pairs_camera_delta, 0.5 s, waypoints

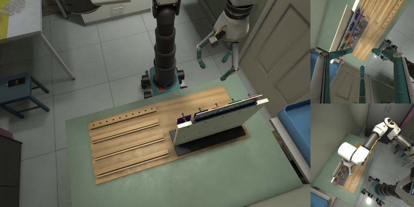R 204 -119 612, 7 47 88, -28 -84 47, 71, tips 0 -43 200, 36 21 199, -36 21 200. Base. Camera 889, -4 -44 -90

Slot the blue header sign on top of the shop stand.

position x=+8 y=+22 z=-11 rotation rx=+0.4 ry=-0.4 rz=+0.2 grip=-22 thumb thumb_x=+0 thumb_y=+14 thumb_z=+0 index index_x=-10 index_y=-6 index_z=+0 middle middle_x=+10 middle_y=-6 middle_z=+0 | base forward=+0 left=+0 turn_left=+0.0
